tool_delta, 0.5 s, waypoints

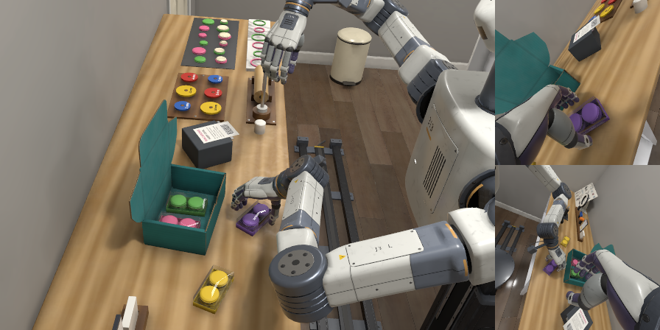R 130 549 1052, 0 100 0, -44 0 -90, 40, tips 15 19 124, 21 75 126, 4 74 125, -13 75 122, -27 77 110. L 83 858 895, -10 99 1, 80 9 -59, 75, tips 15 -2 125, 21 -92 126, 4 -92 125, -13 -92 122, -27 -93 108. Camera 893, 4 62 78, 100 -7 0

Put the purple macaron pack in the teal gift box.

R500500500500500500501t500499500i500499499m500500500r500500500l500500500 L501501506500500500478t500489500i500511500m500513500r500513500l500516502
